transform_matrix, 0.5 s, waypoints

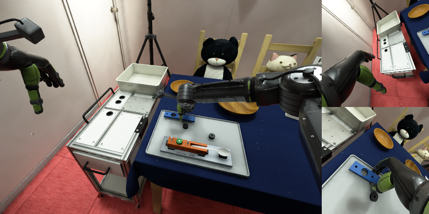R 616 -171 31, 0 1 -100, 93 -36 0, 29, tips 15 24 124, 24 68 126, 6 68 125, -9 40 62, -21 40 56. L 461 243 295, 0 0 -100, -100 0 0, 96, tips 15 12 123, 21 -106 124, 4 -106 125, -13 -107 122, -28 -104 102. Base. Camera 107 -9 517, 77 -9 -63, -12 -99 0
right matrix: 0.359 0.933 0.003 0.616 0.933 -0.359 0.008 -0.171 0.008 0.000 -1.000 0.031; gripper: 0.029; thumb: 0.015 0.024 0.124; index: 0.024 0.068 0.126; middle: 0.006 0.068 0.125; ring: -0.009 0.040 0.062; little: -0.021 0.040 0.056
left matrix: 0.000 -1.000 -0.002 0.461 -1.000 0.000 0.000 0.243 0.000 0.002 -1.000 0.295; gripper: 0.096; thumb: 0.015 0.012 0.123; index: 0.021 -0.106 0.124; middle: 0.004 -0.106 0.125; ring: -0.013 -0.107 0.122; little: -0.028 -0.104 0.102
base: 0.000 0.000 0.000

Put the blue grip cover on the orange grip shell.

right matrix: 0.359 0.933 0.003 0.617 0.933 -0.359 0.007 -0.172 0.008 0.000 -1.000 0.041; gripper: 0.014; thumb: 0.016 0.041 0.120; index: 0.022 0.059 0.123; middle: 0.006 0.058 0.122; ring: -0.010 0.040 0.058; little: -0.021 0.040 0.053
left matrix: 0.000 -1.000 -0.002 0.461 -1.000 0.000 0.001 0.243 -0.001 0.002 -1.000 0.295
